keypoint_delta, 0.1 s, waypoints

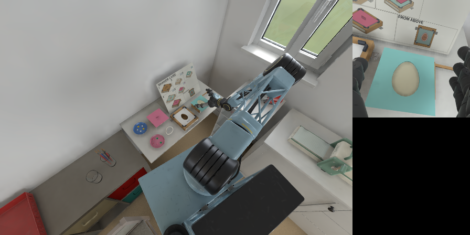R 233 1005 842, -56 55 62, 67 -15 73, 149, tips 0 -87 176, 30 85 178, 0 85 178, -30 85 178. Camera 1133, 0 84 54, 100 0 0

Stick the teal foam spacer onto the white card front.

R493523504503498505498499497t500500500
